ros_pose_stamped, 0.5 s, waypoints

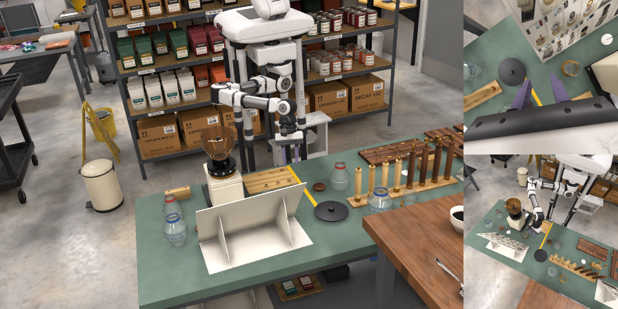R 747 -135 247, 31 -9 -95, -29 -96 0, 38. Base. Camera 2148 -609 1117, -87 14 -48, 23 97 -12
pose: {position: {x: 0.7469, y: -0.1354, z: 0.2469}, orientation: {x: 0.975, y: -0.147, z: 0.163, w: 0.024}}
gripper: {position: 0.0383}
base: {forward: 0.0000, left: 0.0000, turn_left: 0.000}

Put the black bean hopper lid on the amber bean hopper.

pose: {position: {x: 0.8127, y: -0.0077, z: 0.1185}, orientation: {x: 0.986, y: -0.010, z: 0.167, w: -0.002}}
base: {forward: -0.0002, left: -0.0001, turn_left: 0.000}
